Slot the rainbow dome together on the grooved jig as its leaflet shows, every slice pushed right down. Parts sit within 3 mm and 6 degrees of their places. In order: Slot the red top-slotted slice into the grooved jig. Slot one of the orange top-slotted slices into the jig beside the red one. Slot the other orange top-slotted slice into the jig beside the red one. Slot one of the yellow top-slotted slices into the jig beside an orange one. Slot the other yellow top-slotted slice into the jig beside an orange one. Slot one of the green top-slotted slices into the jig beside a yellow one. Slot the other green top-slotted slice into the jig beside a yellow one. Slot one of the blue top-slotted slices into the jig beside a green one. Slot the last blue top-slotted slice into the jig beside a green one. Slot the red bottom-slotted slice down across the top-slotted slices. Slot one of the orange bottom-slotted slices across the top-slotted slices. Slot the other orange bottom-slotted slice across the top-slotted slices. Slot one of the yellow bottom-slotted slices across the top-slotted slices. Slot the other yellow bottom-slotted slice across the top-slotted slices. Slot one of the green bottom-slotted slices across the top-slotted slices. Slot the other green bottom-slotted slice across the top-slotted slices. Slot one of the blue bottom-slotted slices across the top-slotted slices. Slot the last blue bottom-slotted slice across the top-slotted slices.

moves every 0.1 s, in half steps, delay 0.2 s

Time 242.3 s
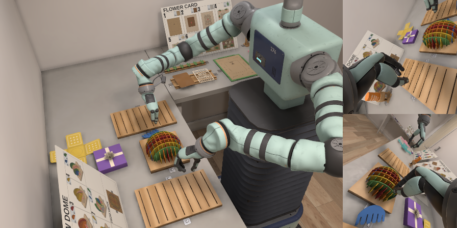C541 R474711486503599489520488403000t513535604i514543605m505538555e507683571 L503699417500600500599500483019t513479605i517441607m504453601e589641375

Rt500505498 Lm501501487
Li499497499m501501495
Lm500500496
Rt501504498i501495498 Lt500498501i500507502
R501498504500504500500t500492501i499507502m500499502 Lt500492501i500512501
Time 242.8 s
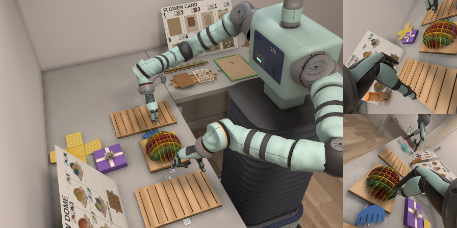C541 R474711486503599489520488403000t512535604i514543605m505538555e507683571 L503699417500600500599500483060t512510603i513411604m505464565e589641375

R500498506499508499500t500470502i498531502m500500505 Lt500488501i500515501
R498498507499512499500t501459500i498542499m500500505 Lt500489501i500512500
R498500510499514499500t500463497i500537496m500500505 Lt500491500i500512500
R496502511499518496500m500499503 Lt500495499i500512500
R495502512498522494500t500491498i501511497 Lt500497498i500512500
